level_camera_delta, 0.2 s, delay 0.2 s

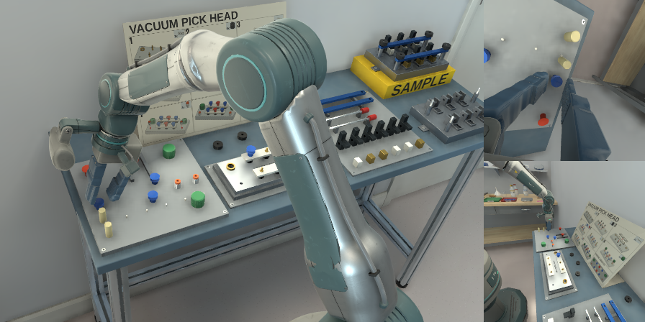R -223 780 712, -28 95 -14, -85 -31 -44, 29. Camera 824, 7 67 74, 99 -11 0

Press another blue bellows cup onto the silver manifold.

R497520499
